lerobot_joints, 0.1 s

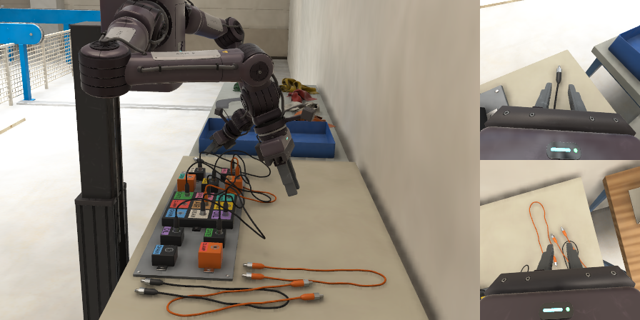R joints -16 79 12 116 -72 -23 -62, 442 -416 252, 37 -6 -93, -17 -99 0, 25. L joints 70 58 -133 88 -76 -9 93, 167 494 51, -59 40 -70, 55 83 1, 33. Torso joints 926. Base. Camera 385 -1541 670, -5 95 -31, 100 6 2
{"right_j1.pos": -15.7, "right_j2.pos": 78.8, "right_j3.pos": 12.4, "right_j4.pos": 116.1, "right_j5.pos": -71.8, "right_j6.pos": -22.5, "right_j7.pos": -62.4, "right_grip.pos": 23, "left_j1.pos": 70.0, "left_j2.pos": 58.3, "left_j3.pos": -133.3, "left_j4.pos": 87.7, "left_j5.pos": -75.5, "left_j6.pos": -9.4, "left_j7.pos": 93.2, "left_grip.pos": 30, "t1.pos": 926.5, "forward.pos": 0.0, "left.pos": 0.0, "turn_left.pos": 0.0}

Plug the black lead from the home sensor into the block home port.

{"right_j1.pos": -15.8, "right_j2.pos": 78.7, "right_j3.pos": 12.7, "right_j4.pos": 116.2, "right_j5.pos": -71.9, "right_j6.pos": -22.6, "right_j7.pos": -62.4, "right_grip.pos": 23, "left_j1.pos": 69.0, "left_j2.pos": 59.6, "left_j3.pos": -133.8, "left_j4.pos": 87.9, "left_j5.pos": -74.0, "left_j6.pos": -10.5, "left_j7.pos": 92.5, "left_grip.pos": 30, "t1.pos": 926.5, "forward.pos": 0.1, "left.pos": 0.0, "turn_left.pos": 0.0}
